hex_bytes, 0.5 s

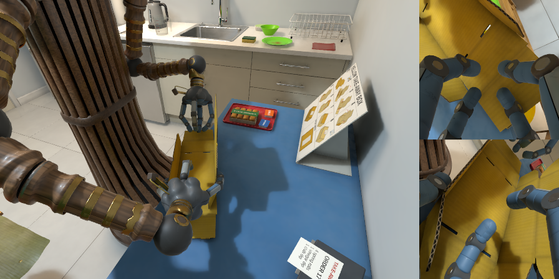R -81 570 503, 4 44 90, 100 -6 -2, 151, tips 0 -79 183, 45 0 179, 15 92 177, 0 0 167. L -74 570 805, -2 74 -67, -99 7 10, 40, tips 0 30 179, 30 0 179, 0 -30 179, -30 0 179. Base. Camera 1408, -2 62 78, 100 3 0

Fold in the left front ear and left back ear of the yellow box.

8008008008008008004CF8008008008008008008008008008008008007F77F77F08298906A9CBE800800800800800800800800800800800800800800800
